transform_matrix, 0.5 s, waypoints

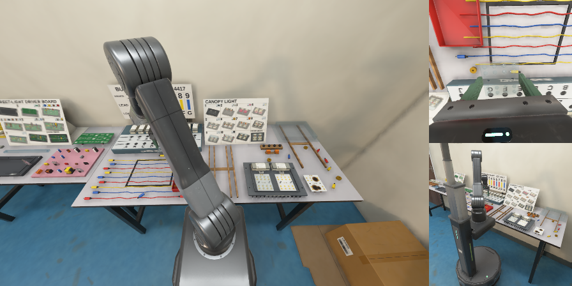R 474 278 127, 0 0 -100, -9 100 0, 80. Base. Head 0 45. Camera -87 2 709, 71 0 -71, 0 -100 0
matrix: -0.996 -0.093 -0.003 0.474 -0.093 0.996 0.002 0.278 0.003 0.003 -1.000 0.127; gripper: 0.080
base: 0.000 0.000 0.000
head: -0.001 0.784

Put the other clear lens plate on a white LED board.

matrix: -0.998 -0.064 0.002 0.482 -0.064 0.998 -0.002 0.079 -0.002 -0.002 -1.000 0.128; gripper: 0.074
